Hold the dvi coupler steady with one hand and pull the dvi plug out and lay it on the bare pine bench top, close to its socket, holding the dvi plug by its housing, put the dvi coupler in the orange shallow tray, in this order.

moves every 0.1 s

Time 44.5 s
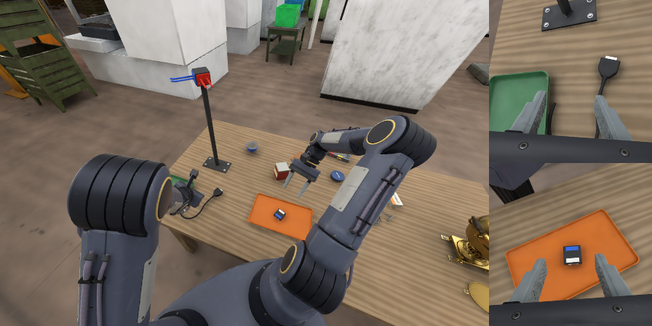C549 R550660349455574451426500567059e581566318 L449666356501576565585533460058e463554280

hold
hold
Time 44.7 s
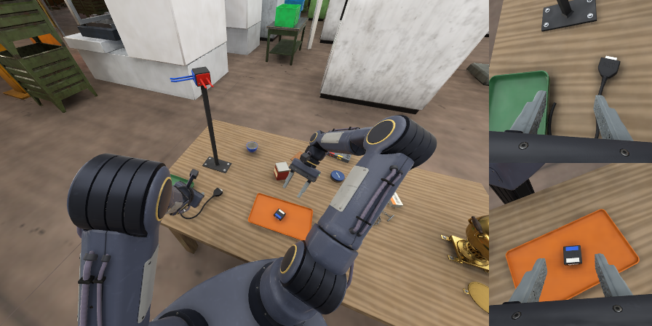C549 R550660349455574451426500567059e581566318 L449666356501576565585533460058e463554280

hold
hold
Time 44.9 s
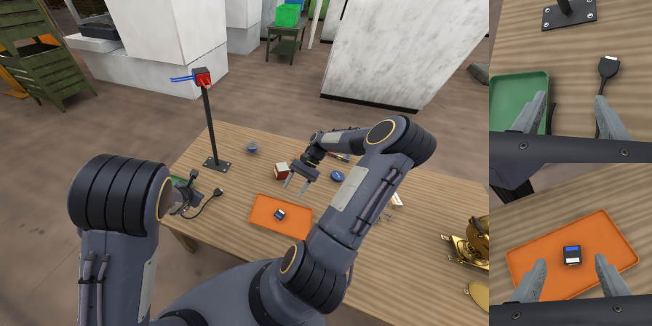C549 R550660349455574451426500567059e581566318 L449666356501576565585533460058e463554280

done
